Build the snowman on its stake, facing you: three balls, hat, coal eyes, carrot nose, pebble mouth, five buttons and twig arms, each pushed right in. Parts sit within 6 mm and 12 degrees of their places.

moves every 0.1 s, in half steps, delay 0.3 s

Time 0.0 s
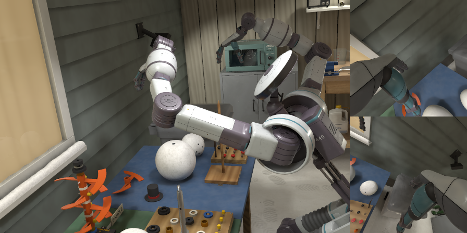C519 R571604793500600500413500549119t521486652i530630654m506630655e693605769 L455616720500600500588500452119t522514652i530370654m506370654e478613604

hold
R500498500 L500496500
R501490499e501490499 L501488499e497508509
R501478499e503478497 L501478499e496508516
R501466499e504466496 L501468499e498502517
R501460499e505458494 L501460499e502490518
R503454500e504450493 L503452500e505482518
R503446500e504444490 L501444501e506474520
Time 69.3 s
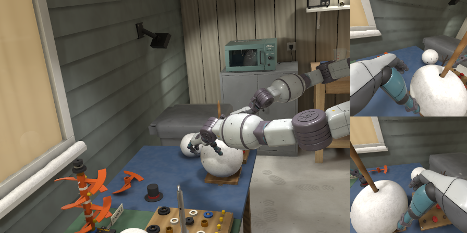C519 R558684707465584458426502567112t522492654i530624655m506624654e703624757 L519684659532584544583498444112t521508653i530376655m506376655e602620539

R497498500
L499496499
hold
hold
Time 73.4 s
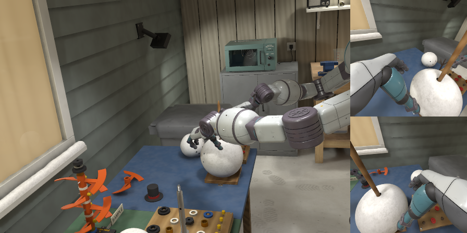C519 R558681707465584458426502567112t522492653i530624655m506624654e697657767 L519680658532584544583498444112t521508653i530376655m506376655e591616529

R489498430500494500500 L501498421500494500500e525496438 B505483485
R492502429500494500500 L501500421500494497500e524496440 B506482485
R489498430500494500500 L502498422499494499500e525496441 B506482485
R487502430499494499500 L499500422500494500500e527494440 B506482485
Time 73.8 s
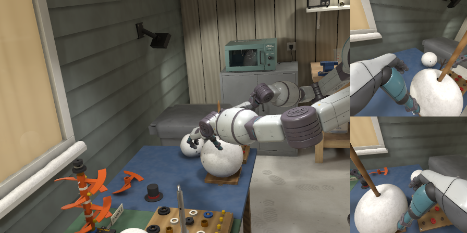C519 R558681707465584459426502567112t522492654i530624655m506624654e695663769 L519681658532584544583498444112t521508653i530376655m506376655e591615528

R487500430500494500500 L499502422500494500500e529494440 B506482485
R491500428500494500500 L499500419e529496443 B506482484
R491500428500494500500 L502500419500496500500e529496443 B506482484
R489500430499492501500e461518469 L501500421500494500500e532494442 B505482484
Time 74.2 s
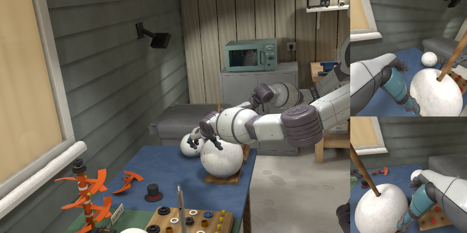C519 R558681707465584458426502567112t522492653i530624655m506624654e692669771 L519681658532584544583498445112t521508653i530376655m506376655e590614528

R488500431500492500500e461516469 L501500421500494500500e532494442 B505482485
R488500431500494500500e461516466 L501498421501494499500 B506482485
R488498428500494500500e461518463 L501500421500494497500 B506482485
R489502430500494500500e464518463 L501504421499494499500 B506482484
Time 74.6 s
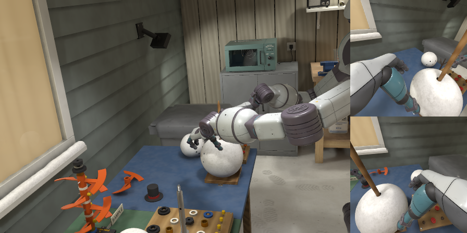C519 R558681707465584458426502567112t522492653i530624655m506624654e689673773 L519681658532584544583498444112t521508653i530376655m506376655e591613530

R488500431500494500500e464518463 L499500422500494500500 B506483485
R490500432500494500500e464518463 L501498424500494500500 B506483485
R490498432500494500500e465516464 L499498425500494500500 B505483486
R491502434500494500500e466514466 L501502426500494500500 B505483485
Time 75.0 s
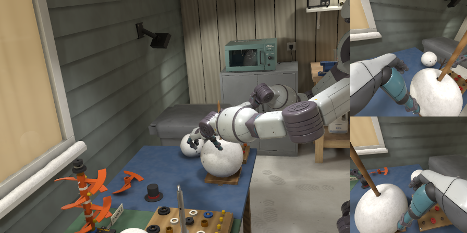C519 R558681707465584458426502567112t522492653i530624655m506624654e687676774 L519681658532584544583498444112t521508653i530376655m506376655e593612531

R491500434500494500500e466512466 L502500428500494500500 B505483486
R491500437500494500500e466512466 L502500428 B505484486
R490500438e469510466 L498500429499496499500 B505484487
R490500438500494500500e469510466 L499502431499494499500 B505485486
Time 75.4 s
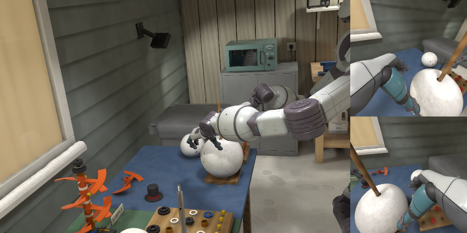C519 R558681707465584459426502567112t522492653i530624655m506624654e684679775 L520680658532584544583498444112t521508653i530376655m506376655e595610533

R488498439500494500500e471510467 L500500434500494500500 B505485487
R493502444500494500500e472510468 L502502436500496500500 B505486487
R493500444500496500500e474508470 L501500438500496500500 B505486488
R491498448500496500500e472506471 L500498439500496500500 B505486488
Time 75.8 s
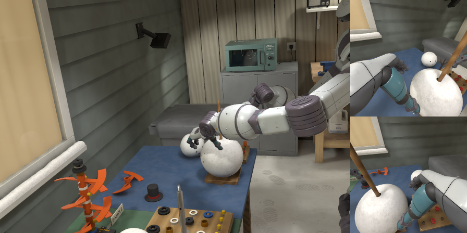C519 R558681707465584459426502567112t522492653i530624655m506624654e683681776 L519681658532584544583498444112t521508653i530376655m506376655e597608536

R491498448500496500500e474506470 L500500442501496499500 B504486489
R492502451500496500500e477506472 L500502445501496499500 B504487489
R493500452499496501500 L500498448500496500500 B504488490
R493500455500496500500 L500500448500496500500 B504489490
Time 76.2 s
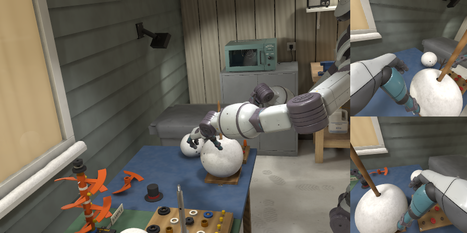C519 R558681708465584459426502567112t522492653i530624655m506624654e681683777 L520681658532584544583498444112t521508653i530376655m506376655e599607539

R493500458500496500500 L499502452500496500500 B503489491
R492498459500496500500 L499500455500496500500 B503490491
R495500462 L502500458499496499500 B503491492
R495500465500496500500 L502500460 B503491492
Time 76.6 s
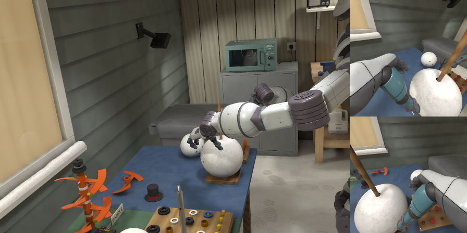C519 R558681708465584459426502567112t522492653i530624655m506624654e680684778 L519681659532584544583498444112t521508653i530376655m506376655e601606542

R495500468e484500488 L499500463500498500500 B503492493
R495500470 L498500468 B503492493
R495500473500498500500 L499500472500498500500 B502493494
R496500475 L501502473500498500500 B502494495
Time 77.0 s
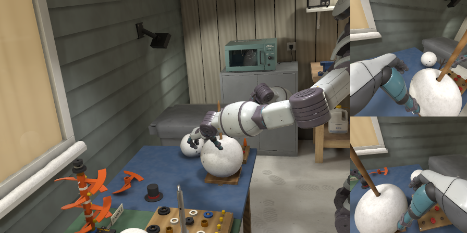C519 R558681707465584458426502567112t522492653i530624655m506624654e680684778 L520681658532584544583497444112t521508653i530376655m506376655e602604544

R498498479500498500500 L499500475500496500500 B502495496
R497498480500498500500 L499498477 B502495496
R495502485 L500500483 B501496496
R497502489 L501500487 B501497497
